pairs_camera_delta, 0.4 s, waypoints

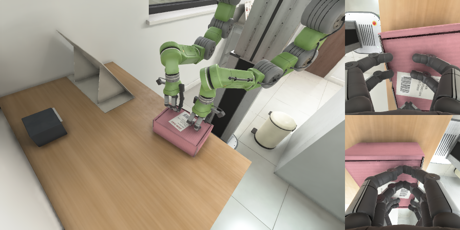R 13 -32 764, 8 79 61, 55 -55 63, 0, tips 18 -4 144, 18 5 144, -18 5 146, -18 -4 146. L 122 39 737, -5 67 74, -67 53 -52, 32, tips 18 24 131, 18 -24 130, -18 -24 131, -18 23 130. Base. Camera 619, 11 -69 -72

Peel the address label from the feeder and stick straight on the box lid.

R: position x=+1 y=+7 z=+10 rotation rx=+0.3 ry=+0.6 rz=-0.7 thumb thumb_x=+1 thumb_y=+29 thumb_z=-20 index index_x=+0 index_y=-42 index_z=-33 middle middle_x=+0 middle_y=-44 middle_z=-37 ring ring_x=+0 ring_y=+45 ring_z=-38 | L: position x=-6 y=-5 z=+1 rotation rx=+3.1 ry=-7.1 rz=+6.0 grip=-1 thumb thumb_x=+0 thumb_y=+0 thumb_z=+0 index index_x=+0 index_y=+0 index_z=+0 middle middle_x=+0 middle_y=+0 middle_z=+0 ring ring_x=+0 ring_y=+1 ring_z=+0 | base forward=+0 left=+0 turn_left=+0.0
